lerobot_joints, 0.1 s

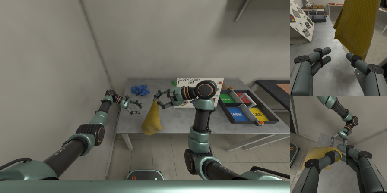R joints 18 -1 128 52 -112 11, 461 -62 1201, 25 74 -62, 82 18 54, 0, tips 0 -4 143, 12 5 145, -12 4 144. L joints 38 2 44 66 -102 -15, 541 46 996, -25 -89 -38, -96 27 0, 35, tips 0 27 146, 12 -26 147, -12 -25 146. Torso joints 851. Base. Head 0 49. Camera 133 1 1610, 66 0 -75, 0 -100 0
{"right_j1.pos": 17.7, "right_j2.pos": -0.6, "right_j3.pos": 128.0, "right_j4.pos": 52.4, "right_j5.pos": -112.0, "right_j6.pos": 10.8, "right_grip.pos": 0, "right_thumb_x.pos": 0.0, "right_thumb_y.pos": -4.0, "right_thumb_z.pos": 142.7, "right_index_x.pos": 11.5, "right_index_y.pos": 4.9, "right_index_z.pos": 144.5, "right_middle_x.pos": -11.5, "right_middle_y.pos": 4.4, "right_middle_z.pos": 144.5, "left_j1.pos": 37.5, "left_j2.pos": 1.6, "left_j3.pos": 43.8, "left_j4.pos": 66.1, "left_j5.pos": -101.8, "left_j6.pos": -14.7, "left_grip.pos": 28, "left_thumb_x.pos": 0.0, "left_thumb_y.pos": 26.7, "left_thumb_z.pos": 145.6, "left_index_x.pos": 11.5, "left_index_y.pos": -25.5, "left_index_z.pos": 146.5, "left_middle_x.pos": -11.5, "left_middle_y.pos": -25.1, "left_middle_z.pos": 146.4, "t1.pos": 851.3, "forward.pos": 0.0, "left.pos": 0.0, "turn_left.pos": 0.0, "pan.pos": 0.0, "tilt.pos": 48.6}

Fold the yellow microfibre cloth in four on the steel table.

{"right_j1.pos": 17.7, "right_j2.pos": -0.6, "right_j3.pos": 128.0, "right_j4.pos": 52.4, "right_j5.pos": -112.0, "right_j6.pos": 10.8, "right_grip.pos": 0, "right_thumb_x.pos": 0.0, "right_thumb_y.pos": 10.1, "right_thumb_z.pos": 134.6, "right_index_x.pos": 11.5, "right_index_y.pos": -6.2, "right_index_z.pos": 139.2, "right_middle_x.pos": -11.5, "right_middle_y.pos": -6.4, "right_middle_z.pos": 139.4, "left_j1.pos": 38.5, "left_j2.pos": -0.3, "left_j3.pos": 42.4, "left_j4.pos": 66.5, "left_j5.pos": -102.3, "left_j6.pos": -14.8, "left_grip.pos": 29, "left_thumb_x.pos": 0.0, "left_thumb_y.pos": 27.3, "left_thumb_z.pos": 145.6, "left_index_x.pos": 11.5, "left_index_y.pos": -26.3, "left_index_z.pos": 146.5, "left_middle_x.pos": -11.5, "left_middle_y.pos": -25.9, "left_middle_z.pos": 146.3, "t1.pos": 851.3, "forward.pos": 0.0, "left.pos": 0.1, "turn_left.pos": 0.0, "pan.pos": 0.0, "tilt.pos": 48.6}
